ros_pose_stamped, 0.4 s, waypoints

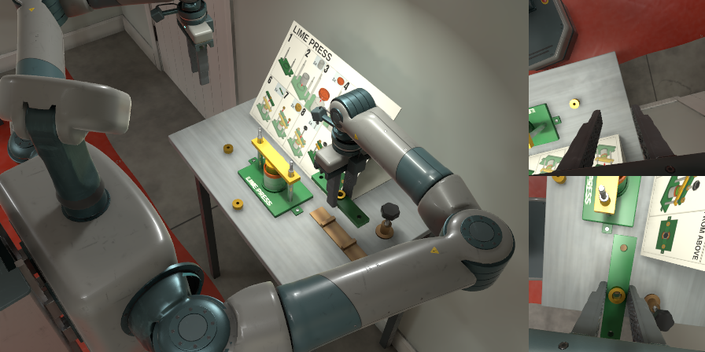R 556 -54 139, 0 0 -100, 99 -11 0, 32. L 534 452 189, 0 0 -100, 22 98 0, 47. Base. Camera -43 -534 1078, 41 51 -76, 77 -63 -1
right_pose: {position: {x: 0.5563, y: -0.0541, z: 0.1388}, orientation: {x: 0.744, y: 0.668, z: 0.000, w: 0.000}}
right_gripper: {position: 0.0318}
left_pose: {position: {x: 0.5335, y: 0.4521, z: 0.1891}, orientation: {x: 0.111, y: 0.994, z: 0.001, w: 0.001}}
left_gripper: {position: 0.0475}
base: {forward: 0.0000, left: 0.0000, turn_left: 0.000}

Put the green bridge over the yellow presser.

right_pose: {position: {x: 0.5491, y: 0.0433, z: 0.1930}, orientation: {x: 0.744, y: 0.668, z: -0.001, w: 0.001}}
right_gripper: {position: 0.0000}
left_pose: {position: {x: 0.5336, y: 0.4524, z: 0.1888}, orientation: {x: 0.111, y: 0.994, z: 0.001, w: 0.001}}
base: {forward: 0.0000, left: 0.0002, turn_left: 0.000}
